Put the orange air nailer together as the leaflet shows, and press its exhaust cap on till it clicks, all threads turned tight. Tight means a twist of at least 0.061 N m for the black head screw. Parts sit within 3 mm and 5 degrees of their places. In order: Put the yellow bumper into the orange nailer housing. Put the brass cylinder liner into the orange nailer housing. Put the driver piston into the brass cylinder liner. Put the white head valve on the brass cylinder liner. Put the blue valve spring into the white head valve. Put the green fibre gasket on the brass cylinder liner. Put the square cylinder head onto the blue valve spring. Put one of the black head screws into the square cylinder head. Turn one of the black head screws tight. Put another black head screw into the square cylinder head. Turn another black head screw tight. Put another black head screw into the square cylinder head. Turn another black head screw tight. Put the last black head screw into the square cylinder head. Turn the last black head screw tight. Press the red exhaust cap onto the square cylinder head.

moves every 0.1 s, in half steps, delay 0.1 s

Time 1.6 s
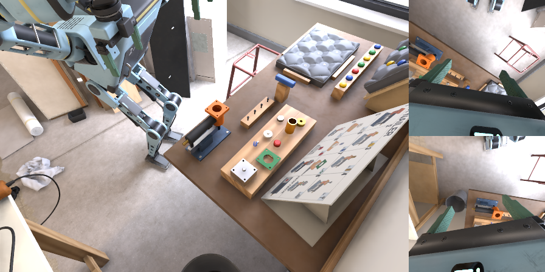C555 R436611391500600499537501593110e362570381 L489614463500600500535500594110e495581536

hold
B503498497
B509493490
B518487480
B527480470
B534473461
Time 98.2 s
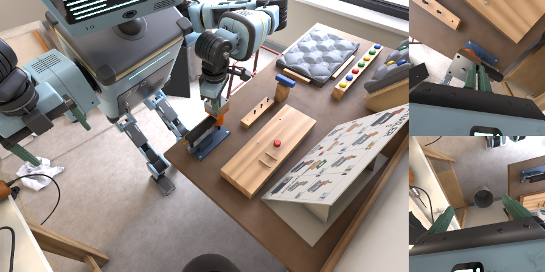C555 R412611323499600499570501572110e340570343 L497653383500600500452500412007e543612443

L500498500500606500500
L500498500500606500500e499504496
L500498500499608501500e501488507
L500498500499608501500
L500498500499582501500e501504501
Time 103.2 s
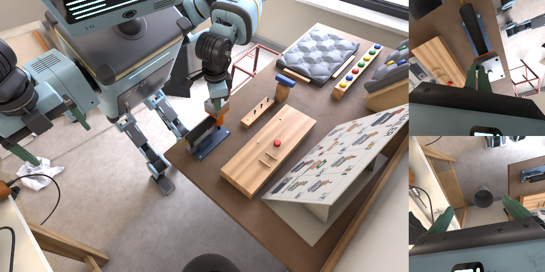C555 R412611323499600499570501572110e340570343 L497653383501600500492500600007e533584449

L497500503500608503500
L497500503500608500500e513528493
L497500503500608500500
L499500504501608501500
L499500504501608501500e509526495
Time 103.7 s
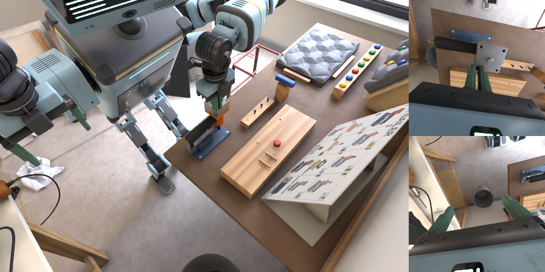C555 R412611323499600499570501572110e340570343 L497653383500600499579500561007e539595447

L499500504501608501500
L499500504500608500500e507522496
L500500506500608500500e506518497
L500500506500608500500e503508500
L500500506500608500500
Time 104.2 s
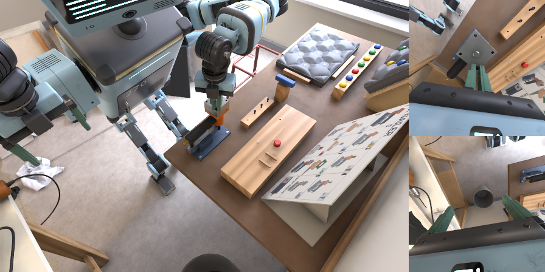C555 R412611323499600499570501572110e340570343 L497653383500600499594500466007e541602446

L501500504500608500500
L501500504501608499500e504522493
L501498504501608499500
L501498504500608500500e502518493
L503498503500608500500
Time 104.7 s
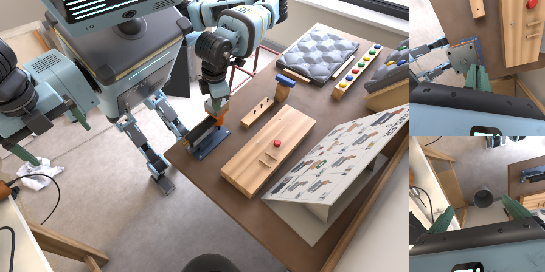C555 R412611323499600499570501572110e340570343 L497653383500600500521500402007e542607444

L503498503500608500500e501514496
L501498501500608500500
L501498501499608499500
L501498501497608500500e503518497
L501498501499606501500
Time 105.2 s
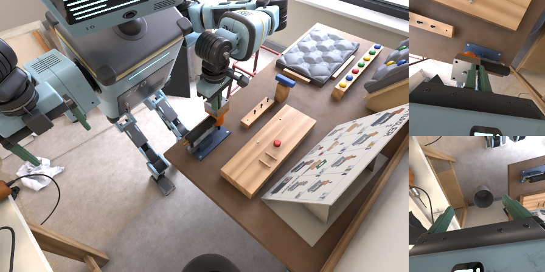C555 R412611323499600499570501572110e340570343 L497653383500600500429500430007e543612443

L500498500500606500500
L500498500500608500500e500514494
L500498500499600501500
L500498500499562501500
hold
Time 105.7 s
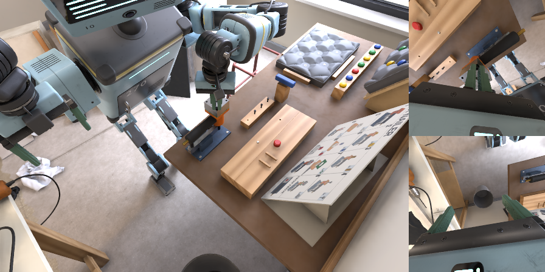C555 R412611323499600499570501572110e340570343 L497653383500600500401500516007e543617442

L499498499500504500500
hold
hold
L499498499500500500510
L499498499500500500507
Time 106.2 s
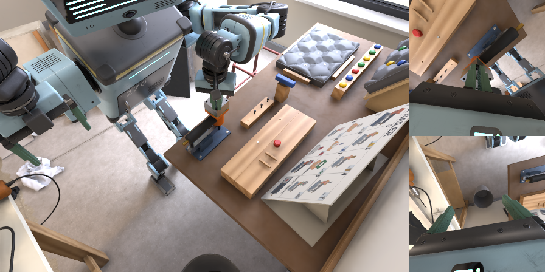C555 R412611323499600499570501572110e340570343 L497653383500600500402500521007e543617441

hold
hold
L501500501500492500500
L501500501500454500500e500474511
L500502500500414500500e500456517
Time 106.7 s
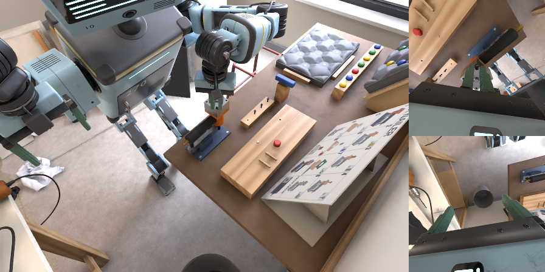C555 R412611323499600499570501572110e340570343 L497653383500600500401500515014e543617441

L500500500500396500500
L499500501500394500500e498474510
L500500500501394499500
L500498500501392499500
L500500500500392500500e497482506
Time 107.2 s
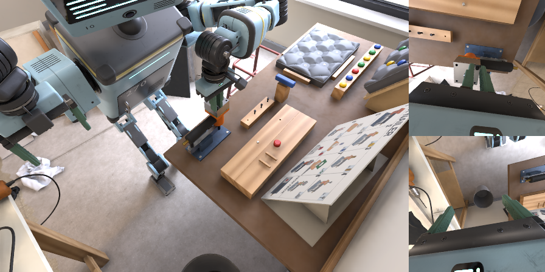C555 R412611323499600499570501572110e340570343 L497653383500600500432500427014e542608444

L500500500500394500500
L500500500500394500500e496476507
L500500500501392501500
L501500501501392501500
L501500499501392499500
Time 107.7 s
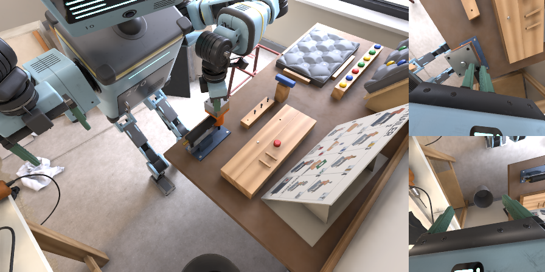C555 R412611323499600499570501572110e340570343 L497653383500600500526500403014e541603446

L500500500501394499500
L500500500500394500500
L500500500500392500500e493476507
L500500500501392499500
L500498500500394500500e490472507
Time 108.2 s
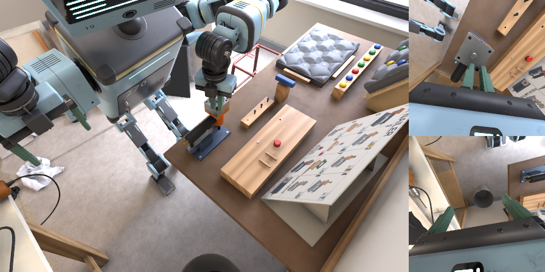C555 R412611323499600499570501572110e340570343 L497653383500600500595500470014e540598447

L500498500500394500500
L501500501501392501500e489474505
L500500500500392500500
L500500500501394499500
L500500500500394500500e484470504
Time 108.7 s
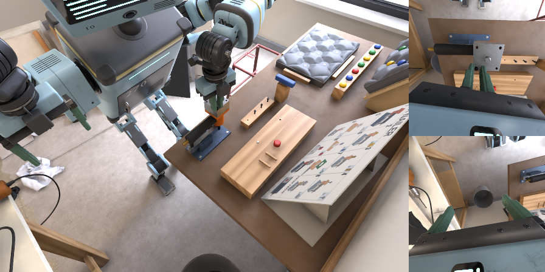C555 R412611323499600499570501572110e340570343 L497653383500600500576500565014e537591448

L501500499500392500500
L500500500500392500500e482468504
L500500500500392500500
L500500500500400500500e480470505
L500500500500438500500
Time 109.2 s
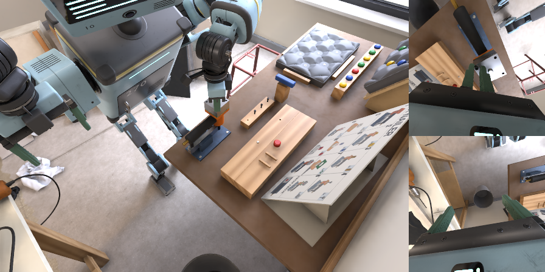C555 R412611323499600499570501572110e340570343 L497653383500600500478500598014e531581450

L500498500500478500500
hold
L501500501500500500486
hold
hold
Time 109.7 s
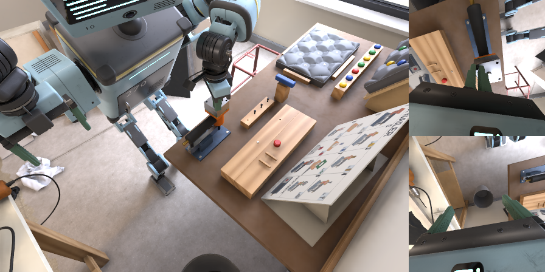C555 R412611323499600499570501572110e340570343 L497653383500600500468500595006e531580450

hold
L499502501500508500500
L499502501500546500500e530548491
L499500501500586500500e544574488
L499500501501604501500
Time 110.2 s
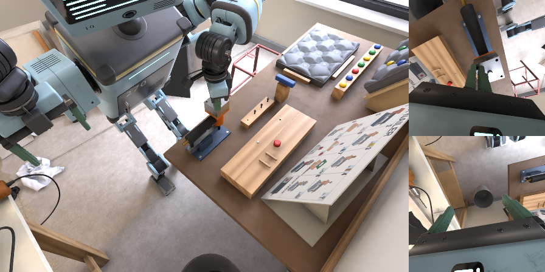C555 R412611323499600499570501572110e340570343 L497653383501600500491501600006e533584449

L499500501501610501500e519538493
L497500503500610500500
L497500503500608500500e511528495
L499500504501608501500e509524495
L499500504501608501500
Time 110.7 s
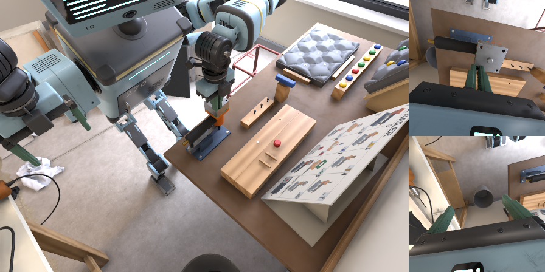C555 R412611323499600499570501572110e340570343 L497653383501600499579500561006e539596447

L499500504501608501500e509526495
L499500504501608501500
L499500504501608501500e504516496
L499500504500608500500e503508500
L501500504500608500500
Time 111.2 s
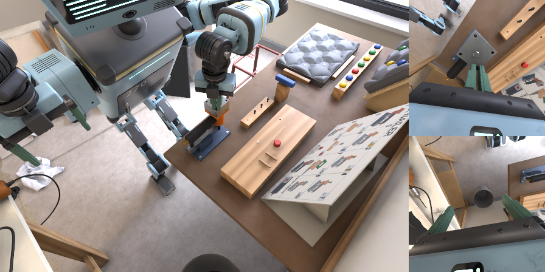C555 R412611323499600499570501572110e340570343 L497653383500600500594500466006e541602446

L501500504501608501500e504518496
L501500504501608501500
L501500504500608500500
L501500504500608500500e504520496
L500500503500608500500
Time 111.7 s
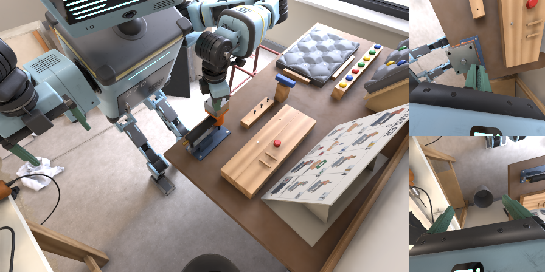C555 R412611323499600499570501572110e340570343 L497653383500600500521500402006e542607444

L501500501500608500500
L501500501500608500500e503514497
L501500501499608501500
L501500501497608500500
L501500501497606500500
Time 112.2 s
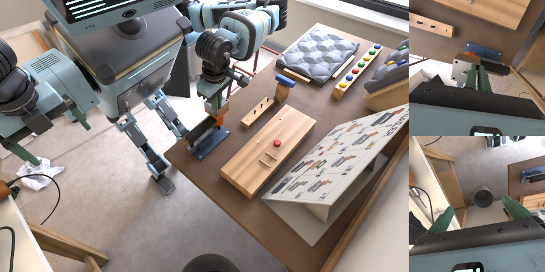C555 R412611323499600499570501572110e340570343 L497653383500600500428500431006e543612443

L500500500500606500500e500514494
L500500500500608500500e497496497
L500500500499600501500e499484504
L500500500499562501500
L500500500500524500500
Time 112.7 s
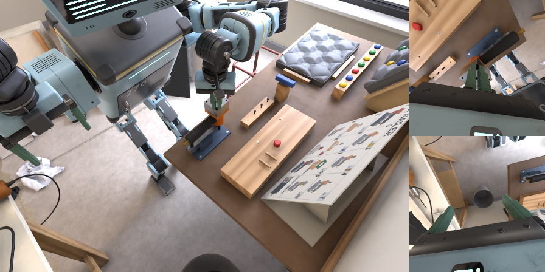C555 R412610323499600499570501572110e340570343 L497653383500600500401500517006e543613443

hold
hold
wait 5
L499500499500500500510
L499500499500500500507
hold
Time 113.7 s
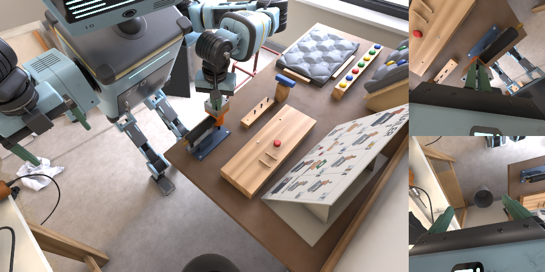C555 R412611323499600499570501572110e340570343 L497653383500600500402500522013e543613442

hold
L501502501500476500500
L501502501500432500500
L500500500500402500500e498480507
L500498500500394500500
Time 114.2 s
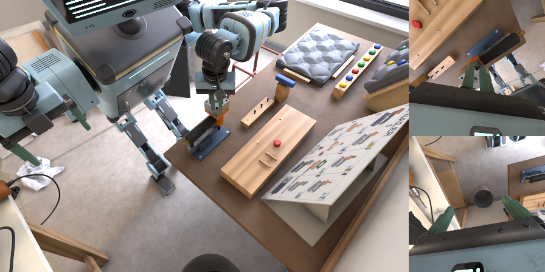C555 R412611323499600499570501572110e340570343 L497653383500600500400500499013e543613443

L500498500501394499500
L500500500501392499500e497478506
L500502500500392500500
L500500500500394500500
L500500500500394500500e496476507
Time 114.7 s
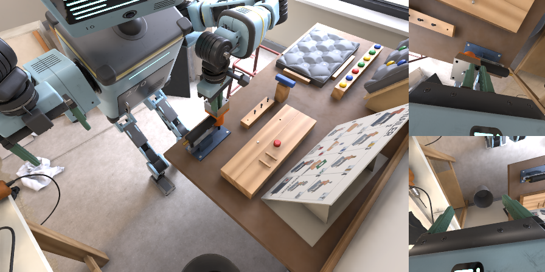C555 R412611323499600499570501572110e340570343 L497653383500600500447500415013e542607444

L500500500500392500500
L500498500501392501500
L500500500501392501500e494478506
L501500501501394499500
L500500500501394499500
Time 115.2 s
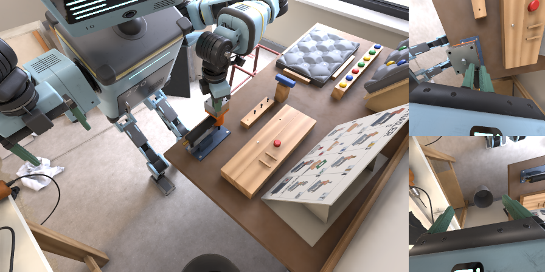C555 R412611323499600499570501572110e340570343 L497653383500600500544500410013e541601446

L500500500500392500500e491474505
L500500500500392500500
L500500500501394501500
L500500500501394501500e489472505
L500500500501392499500
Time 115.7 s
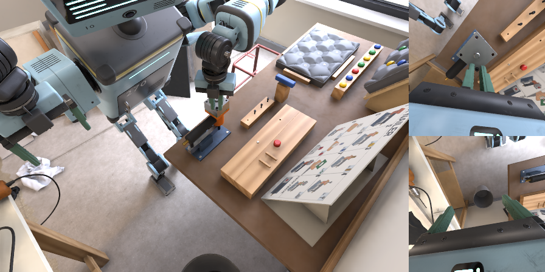C555 R412611323499600499570501572110e340570343 L497653383500600500599500489013e539595447

L500498500501392499500
L500500500500394500500e486472505
L501500501500394500500
L500500500500392500500
L500500500500392500500e482470504
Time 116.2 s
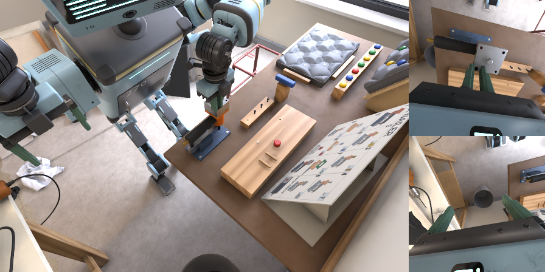C555 R412611323499600499570501572110e340570343 L497653383500600500563500578013e535587449

L500500500501392499500
L500500500501394499500e476464504
L501500499500418500500
L500498500500460500500
L500500500500490500500
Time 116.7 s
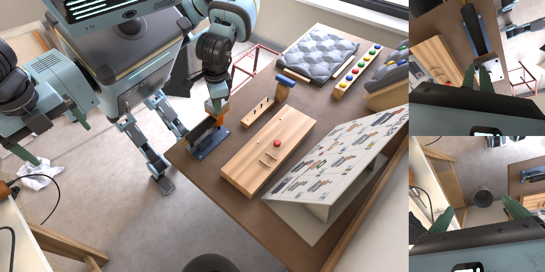C555 R412611323499600499570501572110e340570343 L497653383500600500474500597013e530579450

hold
L500500500500500500487
hold
hold
hold
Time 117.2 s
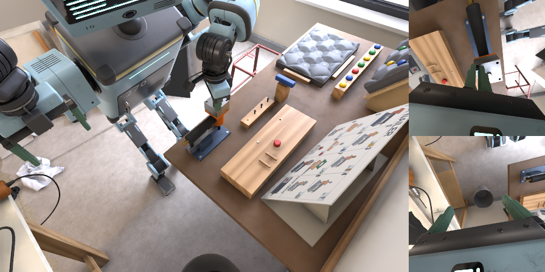C555 R412611323499600499570501572110e340570343 L497653383500600500470500595007e529579450

L499500501500524500500e518524499
L499500501500568500500e541562494
L499500501499598501500
L499500501500606503500
L499500501501608501500
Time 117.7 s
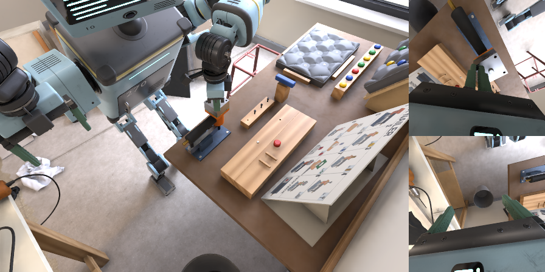C555 R413611323499600500570501572110e340570343 L497653383500600500512500599007e535588449

L499500501500608500500e513528493
L499500504499608501500
L499500504501610501500e511526497
L499500504501610501500
L500498503500608500500e509524495
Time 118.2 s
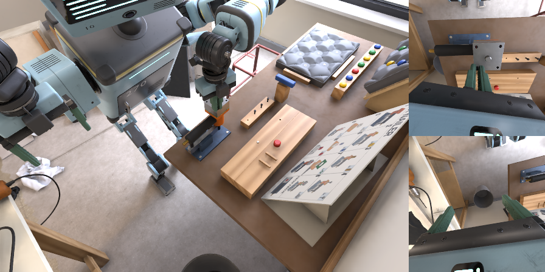C555 R412611323499600499570501572110e340570343 L497653383500600499590500544007e539596447

L500498503500584500500
L501500501500542500500
L500500500
hold
hold
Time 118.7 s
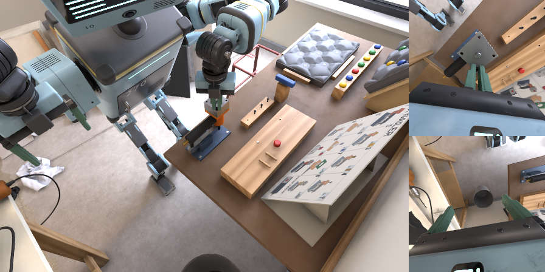C555 R412611323499600499570501572110e340570343 L497653383500600500599500486007e541600446

L500500500500500500511
hold
hold
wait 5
L500484500
L501468501500498500503
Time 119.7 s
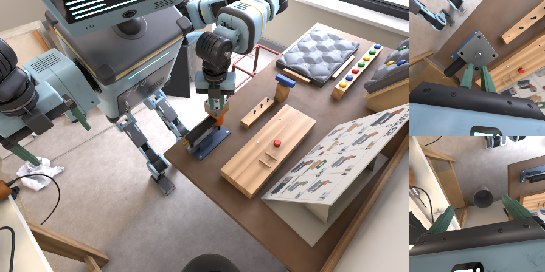C555 R412611323499600499570501572110e340570343 L497653383500600500599500486018e541600446

L510462507500492500500
L521466516500484500500
L534480523500474500500
L541494528500468500500e511492543
L543500528501466499500
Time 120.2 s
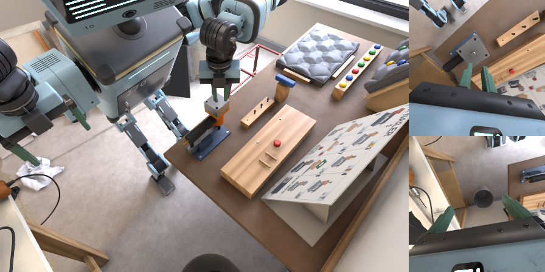C555 R412611323499600499570501572110e340570343 L501645386500600499600500498021e541597452

L543502528501466499500
L547514532500466500500
L550526535500466500500
L547544532501466501500
L543556528500466500500e513526540
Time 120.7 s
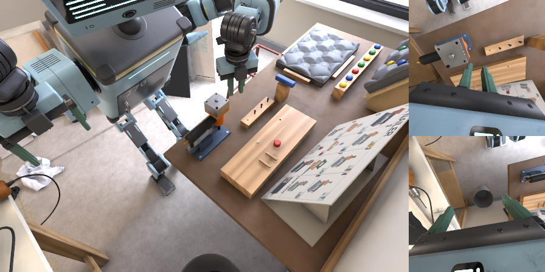C555 R412611323499600499570501572110e340570343 L514648395500600500595500530021e545599464

L541566528501466499500e513528540
L542572529500466500500e512530541
L543578531500468500500e512536541
L543578531500468500500
L538574528500470500500
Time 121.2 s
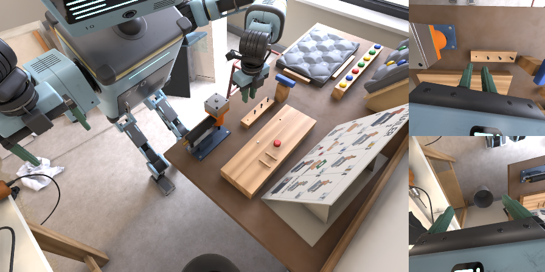C555 R412611323499600499570501572110e340570343 L526666402500600500581500559021e549607475

L532566522500474500500
L521552513500484500500
L508536506
L501518501
L500506500
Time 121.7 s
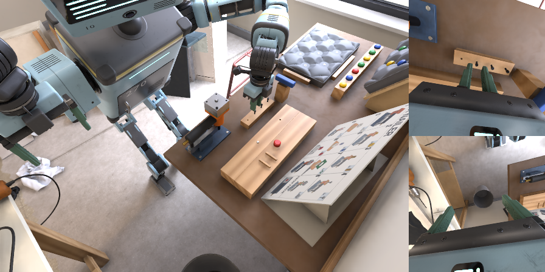C555 R412611323499600499570501572110e340570343 L533682407499600500568501573021e551616481

hold
hold
hold
L500508500
L499518499
L500522497
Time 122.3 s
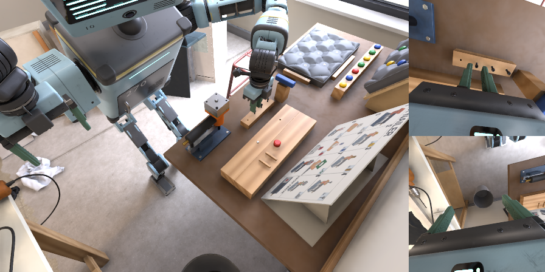C555 R412611323499600499570501572110e340570343 L533684407499600500569500573021e551617481

L501520499
L500512500
hold
hold
L500500500500500500479
hold
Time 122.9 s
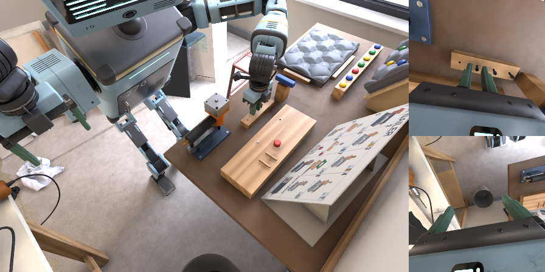C555 R412611323499600499570501572110e340570343 L533688407499600500569500573021e551619480

hold
hold
hold
hold
L500482500e497484500
L500462500
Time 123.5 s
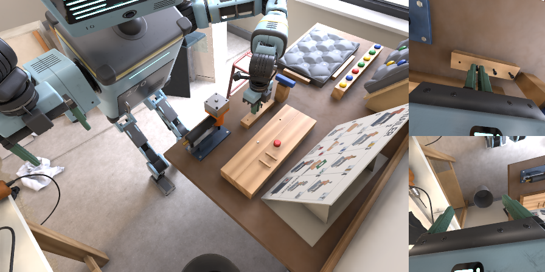C555 R412611323499600499570501572110e340570343 L533687407499600500569500573007e551619480

L500452500
L500452500
L497456500501500499500
L489454497
L472450494
